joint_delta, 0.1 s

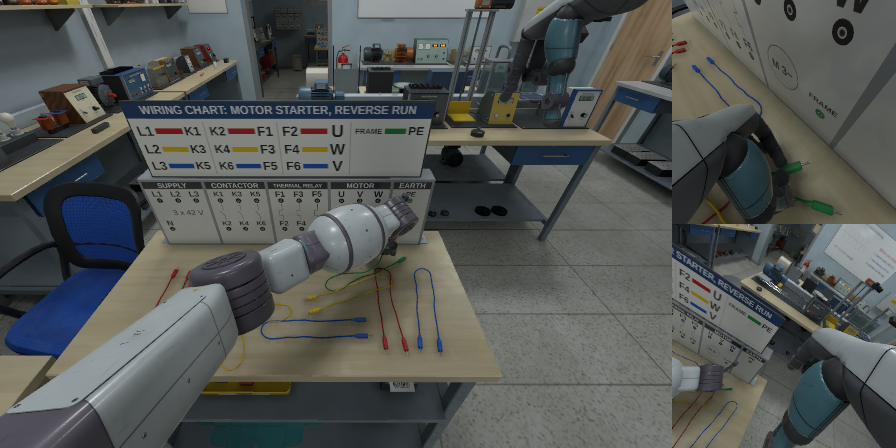R joints 103 59 -51 111 -107 100 -137, 654 -314 1388, 0 0 -100, 100 0 0, 83, tips 21 -14 152, 22 125 154, 8 54 93. L joints 79 -1 -78 53 39 -81 134, 856 -160 846, 18 -43 -88, -33 -87 36, 0, tips 24 -43 133, 27 -68 136, 9 -56 79. Torso joints 530. Base. Head 0 38. Camera 163 -1 1518, 79 0 -62, 0 -100 0

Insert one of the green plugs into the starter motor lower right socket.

R500500500500500500500501t500500500i500504498m500500500 L472532575552531482609500t503483491i504517489m500500500 B500500500
